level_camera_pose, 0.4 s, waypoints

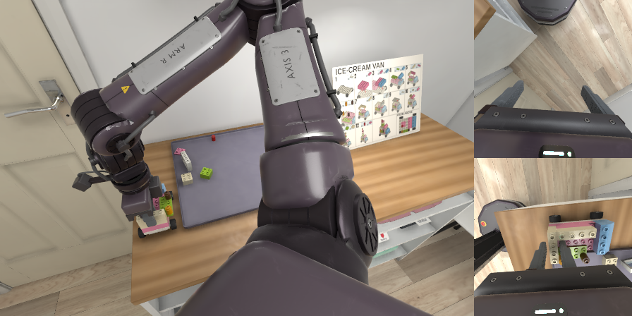R -205 458 285, 0 100 0, -30 0 95, 24. L -440 405 40, 0 100 0, -46 0 -89, 110. Base. Head -63 43. Camera 545, 0 69 73, 100 0 0
R449615321500600500470500595024 L390601260500600500454500411110 B500500500 E500500

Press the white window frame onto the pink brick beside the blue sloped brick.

R449607323500600500475500597024 L390601260500600500455500411110
